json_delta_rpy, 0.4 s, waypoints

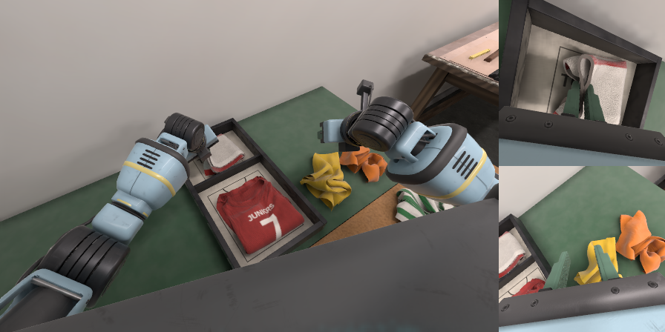R 492 -335 979, 65 -11 -75, -18 -98 -1, 40. L 635 -7 846, 44 -15 -88, 30 -91 30, 9. Base. Head -15 52. Camera 131 -20 1397, 59 -16 -79, -26 -97 0

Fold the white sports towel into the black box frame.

{"right": {"position": {"x": -0.2, "y": -0.1, "z": 0.2}, "rotation": {"roll": -0.1, "pitch": 0.2, "yaw": -0.1}}, "left": {"position": {"x": -2.3, "y": 6.8, "z": -10.0}, "rotation": {"roll": 1.7, "pitch": 0.7, "yaw": 0.0}, "grip": 0.05}, "base": {"forward": -0.7, "left": -0.1, "turn_left": 0.0}}
